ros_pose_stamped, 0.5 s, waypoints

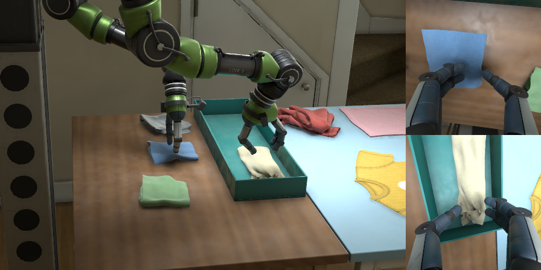R 492 -81 110, 23 24 -94, 97 0 24, 41, tips 0 -30 145, 12 28 147, -12 28 146. L 281 84 54, 0 7 -100, 0 -100 -7, 30, tips 0 24 145, 12 -23 147, -12 -23 147. Base. Camera 34 -1543 788, 18 90 -39, 98 -18 4
right_pose: {position: {x: 0.4917, y: -0.0810, z: 0.1097}, orientation: {x: -0.685, y: -0.708, z: -0.172, w: 0.001}}
right_gripper: {position: 0.0408}
right_thumb: {thumb_x: 0.0000, thumb_y: -0.0296, thumb_z: 0.1453}
right_index: {index_x: 0.0115, index_y: 0.0282, index_z: 0.1466}
right_middle: {middle_x: -0.0115, middle_y: 0.0284, middle_z: 0.1463}
left_pose: {position: {x: 0.2812, y: 0.0844, z: 0.0537}, orientation: {x: -0.999, y: 0.000, z: -0.001, w: 0.036}}
left_gripper: {position: 0.0300}
left_thumb: {thumb_x: 0.0000, thumb_y: 0.0241, thumb_z: 0.1452}
left_index: {index_x: 0.0115, index_y: -0.0230, index_z: 0.1466}
left_middle: {middle_x: -0.0115, middle_y: -0.0230, middle_z: 0.1465}
base: {forward: 0.0000, left: 0.0000, turn_left: 0.000}

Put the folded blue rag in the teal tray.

right_pose: {position: {x: 0.4917, y: -0.0811, z: 0.1096}, orientation: {x: -0.685, y: -0.708, z: -0.172, w: 0.001}}
right_gripper: {position: 0.0405}
right_thumb: {thumb_x: 0.0000, thumb_y: -0.0301, thumb_z: 0.1458}
right_index: {index_x: 0.0115, index_y: 0.0281, index_z: 0.1467}
right_middle: {middle_x: -0.0115, middle_y: 0.0290, middle_z: 0.1463}
left_pose: {position: {x: 0.2810, y: 0.0828, z: 0.0162}, orientation: {x: -0.999, y: 0.000, z: -0.001, w: 0.036}}
left_gripper: {position: 0.0302}
left_thumb: {thumb_x: 0.0000, thumb_y: 0.0241, thumb_z: 0.1453}
left_index: {index_x: 0.0115, index_y: -0.0226, index_z: 0.1461}
left_middle: {middle_x: -0.0115, middle_y: -0.0229, middle_z: 0.1466}
base: {forward: 0.0002, left: 0.0000, turn_left: 0.000}
